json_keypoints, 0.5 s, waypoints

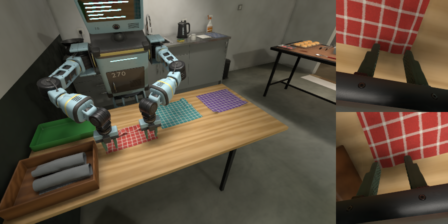R 567 -184 33, -5 0 -100, 1 100 0, 42. L 562 40 32, -6 -1 -100, -1 100 -1, 42. Base. Camera 1232 -75 681, -77 26 -59, 34 94 -4
{"right": {"points": [572.3, -184.7, 153.0, 566.3, -215.4, 33.1, 566.9, -153.6, 33.2]}, "left": {"points": [569.4, 41.4, 151.8, 562.2, 71.0, 31.7, 562.8, 9.2, 32.3]}, "base": [0.0, 0.0, 0.000]}

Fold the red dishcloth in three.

{"right": {"points": [571.0, -188.8, 146.5, 564.9, -215.0, 26.6, 565.4, -161.8, 26.7]}, "left": {"points": [567.2, 46.5, 145.8, 560.0, 72.1, 25.8, 560.5, 18.3, 26.3]}}
